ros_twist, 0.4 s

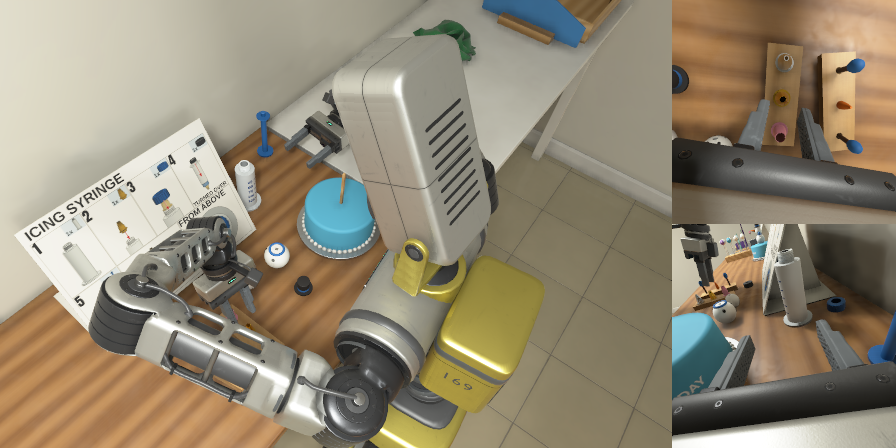R 488 -370 940, 26 95 -19, 96 -27 0, 72. L 349 70 940, -33 9 -94, 26 97 0, 34. Base. Camera -20 452 1915, 26 -55 -79, -86 -50 6

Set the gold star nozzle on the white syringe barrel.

right_twist: {linear: {x: 0.021, y: 0.046, z: -0.007}, angular: {x: 0.00, y: 0.00, z: 0.00}}
right_gripper: {position: 0.072}
left_twist: {linear: {x: 0.004, y: -0.002, z: 0.000}, angular: {x: 0.00, y: 0.00, z: 0.00}}
left_gripper: {position: 0.034}
cmd_vel: {linear: {x: 0.000, y: 0.000}, angular: {z: 0.000}}
